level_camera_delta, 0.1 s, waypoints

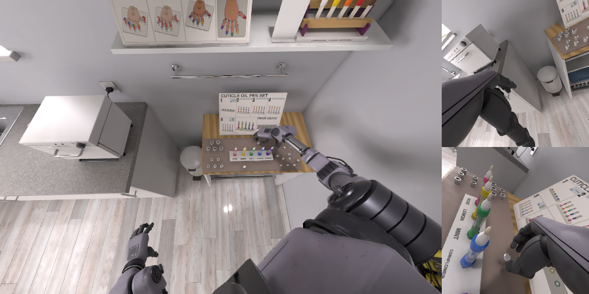R 261 891 432, 0 100 1, -86 0 51, 25, tips 15 27 124, 22 67 125, 5 67 125, -11 40 66, -27 38 59. L -290 731 -113, 0 100 0, 41 0 -91, 96, tips 15 12 123, 26 -105 124, 5 -106 125, -16 -106 122, -40 -102 103. Base. Camera 960, 0 92 40, 100 0 0

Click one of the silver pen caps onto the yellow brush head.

R500502499500496500501t500500500i500501500m500501500r500500500l500500500 L500499500500499500500t500500500m500500500 B500500500
